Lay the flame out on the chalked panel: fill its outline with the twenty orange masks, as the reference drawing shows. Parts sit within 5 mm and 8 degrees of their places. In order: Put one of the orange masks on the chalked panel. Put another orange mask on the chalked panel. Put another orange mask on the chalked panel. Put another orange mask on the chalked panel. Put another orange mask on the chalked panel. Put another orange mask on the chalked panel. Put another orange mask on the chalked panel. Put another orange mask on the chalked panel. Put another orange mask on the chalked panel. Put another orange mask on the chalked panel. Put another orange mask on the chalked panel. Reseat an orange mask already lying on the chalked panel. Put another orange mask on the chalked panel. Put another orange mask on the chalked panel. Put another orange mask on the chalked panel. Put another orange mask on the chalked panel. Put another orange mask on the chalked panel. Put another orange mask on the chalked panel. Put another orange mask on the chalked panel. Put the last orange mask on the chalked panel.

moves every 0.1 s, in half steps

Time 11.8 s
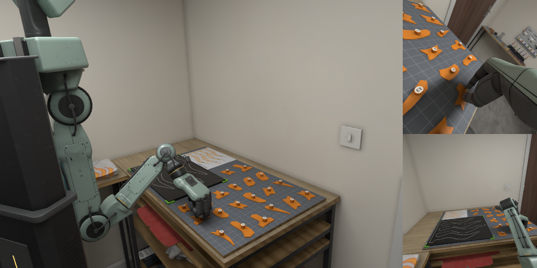C517 R488651475502600499577497437003t519540649i521572651m508552589r487548580e397638453

R498492500m500499496r500500496
R498480500t500506499i500495498
R499468504500498500500m500500496r500500496
R496460511500494500500
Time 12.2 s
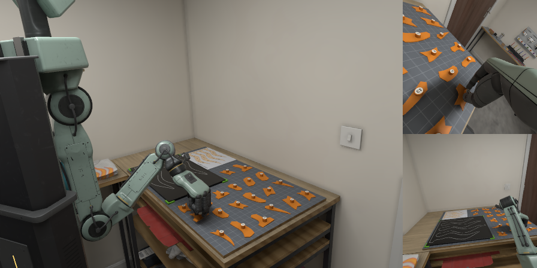C517 R488647476502600499578497437002t519540648i521571650m508552585r487548575e399638454

R493460530500484500500m500500497r500501497
R486466555500472500500t501505499i501495499m500501497
R480478581500458500500
R474488601500446502500
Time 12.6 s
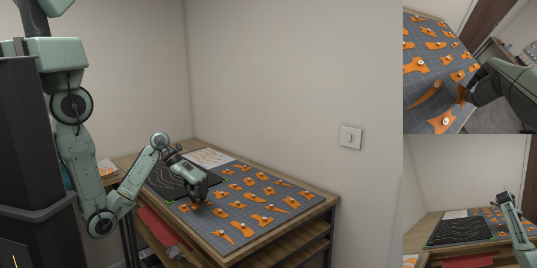C517 R485640487503600499589497455002t519541649i522571650m508553581r487549573e402638457

R471496612500440502500
R470500616502438501500
R470500616502438501500
R470500616502438501500
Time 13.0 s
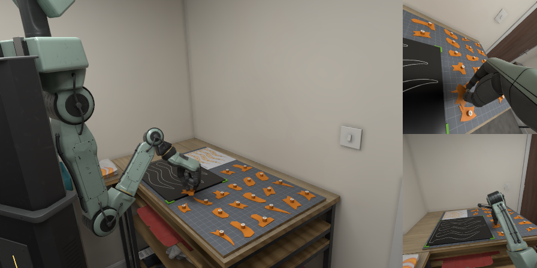C517 R478639512502600499600498499002t520541649i522571650m508553581r487549573e403638459

R468500618504436501500
R470500618504436501500
R470502618502438501500
R470500618502438501500
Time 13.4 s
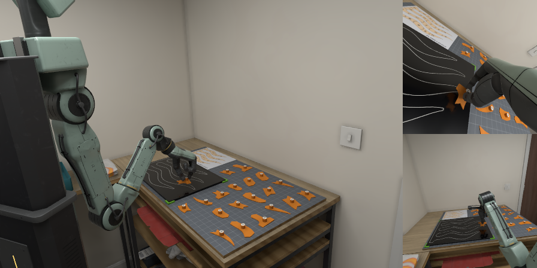C517 R472640538502600500589498546002t520541649i522570650m508553581r487549573e407637466

R470500618504436501500
R470500616504436501500
R470500616502438501500
R468500618502438501500
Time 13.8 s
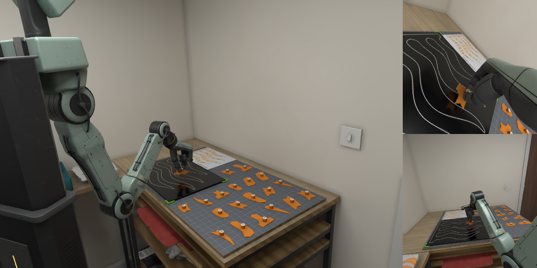C517 R465640564501600501558499582002t520541649i522570650m508553581r487549573e414634478

R470500618504438501500
R470500618504438501500
R470498618502438501500
R470498616502438501500
